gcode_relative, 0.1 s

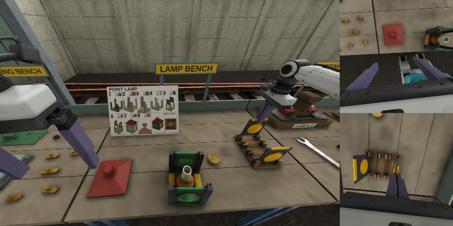R 523 -534 162, 4 0 -100, 99 -11 4, 3. L 310 199 316, 0 0 -100, 0 -100 0, 128. Base. Head -9 37. Camera 156 -13 544, 79 -12 -61, -15 -99 0

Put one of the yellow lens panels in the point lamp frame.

T1 G91 G1 X-5.9 Y15.9 Z14.5 A0.0 B0.0 C-3.2 S0.4
